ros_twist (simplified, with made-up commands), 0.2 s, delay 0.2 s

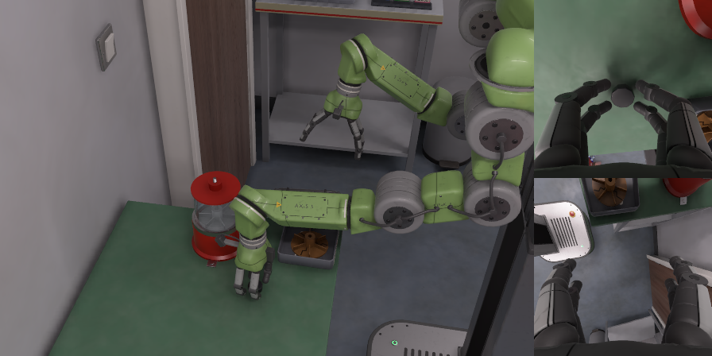R 392 -171 193, 18 14 -97, 98 -14 16, 126, tips 18 -74 147, 18 74 147, -18 74 147, -18 -74 147. L 524 195 30, 0 0 -100, -18 -98 0, 34, tips 18 25 147, 18 -25 147, -18 -25 147, -18 25 147. Base. Camera 289 1171 1212, 15 -75 -65, -98 -19 -1

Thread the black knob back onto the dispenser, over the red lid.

right_twist: {linear: {x: 0.000, y: 0.000, z: 0.000}, angular: {x: 0.00, y: 0.00, z: 0.00}}
right_gripper: {position: 0.126}
right_thumb: {thumb_x: 0.000, thumb_y: 0.000, thumb_z: 0.000}
right_index: {index_x: 0.000, index_y: 0.000, index_z: 0.000}
right_middle: {middle_x: 0.000, middle_y: 0.000, middle_z: 0.000}
right_ring: {ring_x: 0.000, ring_y: 0.000, ring_z: 0.000}
left_twist: {linear: {x: 0.000, y: -0.001, z: -0.002}, angular: {x: 0.00, y: 0.01, z: 0.02}}
left_gripper: {position: 0.032}
left_thumb: {thumb_x: 0.000, thumb_y: -0.007, thumb_z: 0.000}
left_index: {index_x: 0.000, index_y: 0.006, index_z: -0.003}
left_middle: {middle_x: 0.000, middle_y: 0.007, middle_z: -0.003}
left_ring: {ring_x: 0.000, ring_y: -0.010, ring_z: -0.003}
cmd_vel: {linear: {x: 0.000, y: 0.000}, angular: {z: 0.00}}
